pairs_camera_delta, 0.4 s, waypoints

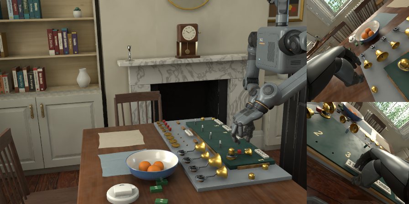R 490 169 1715, 1 97 23, -98 5 -18, 28, tips 17 24 123, 25 68 124, 6 68 124, -13 40 66. L 370 155 1271, 3 97 24, 98 -7 17, 29, tips 16 -24 123, 26 -70 124, 6 -70 124, -13 -40 66. Base. Camera 654, -3 -97 -24

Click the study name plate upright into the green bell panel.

R: position x=+2 y=+5 z=+3 rotation rx=+0.9 ry=+0.1 rz=-1.4 grip=+4 thumb thumb_x=+0 thumb_y=+0 thumb_z=+0 index index_x=+0 index_y=+4 index_z=+2 middle middle_x=+0 middle_y=+4 middle_z=+2 ring ring_x=+0 ring_y=+0 ring_z=+0 | L: position x=-1 y=+1 z=-1 rotation rx=+0.1 ry=+0.0 rz=-0.1 grip=-1 thumb thumb_x=+0 thumb_y=+0 thumb_z=+0 index index_x=+0 index_y=+0 index_z=+0 middle middle_x=+0 middle_y=+0 middle_z=+0 ring ring_x=+0 ring_y=+0 ring_z=+0 | base forward=+0 left=+0 turn_left=+0.0
